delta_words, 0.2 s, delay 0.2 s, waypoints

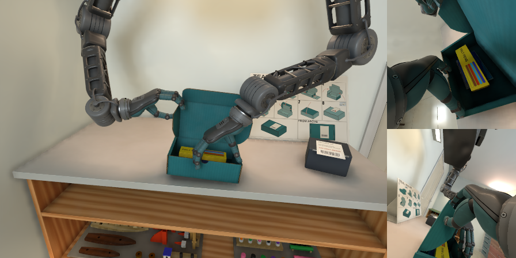R -52 201 668, 84 51 17, 53 -84 -9, 31, tips 19 29 123, 20 73 125, 5 77 124, -13 79 122. L 75 317 566, 6 100 0, 100 -6 3, 96, tips 13 17 121, 21 -104 125, 4 -105 125, -13 -105 121. Base. Camera 387, 1 36 93, 100 -2 0

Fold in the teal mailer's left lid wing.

R right 10 near 1 tipaway 0 open 51t494463500i501518500m500514501r500512499 L left 1 down 2 away 1 tipleft 1 close 9t505479506i500500500m500501500 B500500500
